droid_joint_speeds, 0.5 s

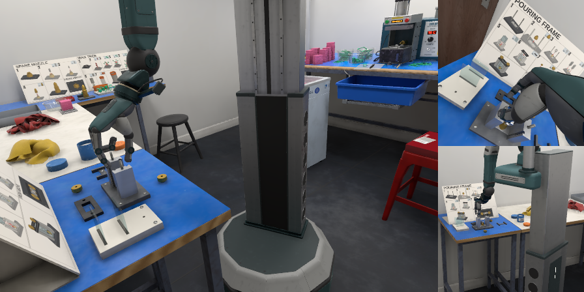R joints 18 82 92 -34 12, 584 -149 911, 10 9 -99, 89 -46 5, 17, tips 15 23 125, 15 68 126, 6 43 74. Torso joints 965. Base. Camera 969 345 1164, -80 -46 -39, -46 88 -10

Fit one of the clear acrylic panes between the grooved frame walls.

[-0.21, 0.18, -0.16, -0.56, 0.06, 0.91, 0.000, 0.005, 0.001, 0.000, -0.002, -0.002, 0.000, 0.000, 0.000, 0.000, 0.000, 0.000, 0.000]
